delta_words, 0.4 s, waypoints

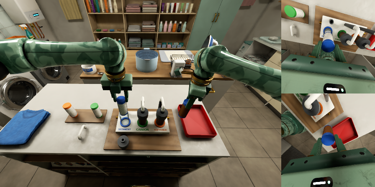R 220 366 309, 0 100 -1, 37 1 93, 40. L -88 348 313, 0 100 0, 100 0 -2, 41. Base. Head 0 45. Camera 589, 0 71 71, 100 0 0

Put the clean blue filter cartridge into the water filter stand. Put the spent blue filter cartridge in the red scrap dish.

R right 70 down 34 away 79 cw 8 tipright 1 close 10 L right 0 tipaway 0 close 10 B500500500 E499500
